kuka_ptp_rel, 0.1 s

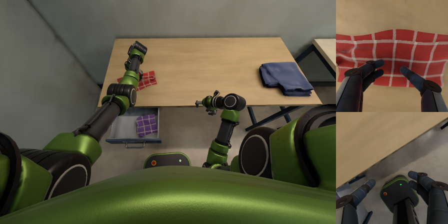R joints 21 -12 134 44 -99 112, 414 -258 891, 20 0 -98, -49 -87 -10, 70, tips 0 -44 145, 12 42 146, -12 43 147. L joints -9 51 38 -39 -102 -74, 720 187 862, 0 1 -100, -19 98 1, 34, tips 0 26 146, 12 -25 147, -12 -25 147. Torso joints 587. Base. Camera 95 -5 1571, 42 -3 -91, -8 -100 0

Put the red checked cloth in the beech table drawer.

R: PTP_REL {A1 0.01, A2 -0.07, A3 -0.05, A4 -0.01, A5 0.08, A6 -0.09}
R: GRIP(70.1)
L: PTP_REL {A1 0.00, A2 -0.03, A3 -0.04, A4 0.01, A5 0.06, A6 0.05}
